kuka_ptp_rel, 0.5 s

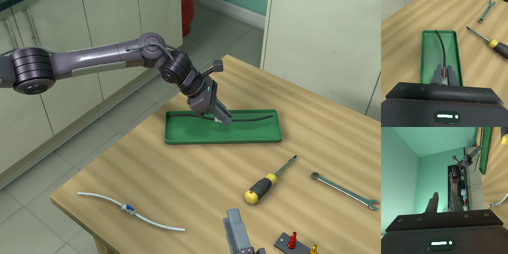R joints 65 28 -74 35 -19 87 149, 664 -128 205, 1 97 24, -8 24 -97, 30. L joints 60 22 -26 32 -49 -27 34, 789 281 50, 60 -25 -76, -35 -93 2, 13. Torso joints 691. Camera 496 -546 885, 16 69 -71, 97 -24 -2

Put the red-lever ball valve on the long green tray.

R: PTP_REL {A1 0.01, A2 -0.03, A3 -0.01, A4 -0.06, A5 0.01, A6 0.02, A7 0.01}
L: PTP_REL {A1 -0.05, A2 -0.56, A3 -0.34, A4 -1.90, A5 1.23, A6 1.16, A7 -1.36}
L: GRIP(0.0)
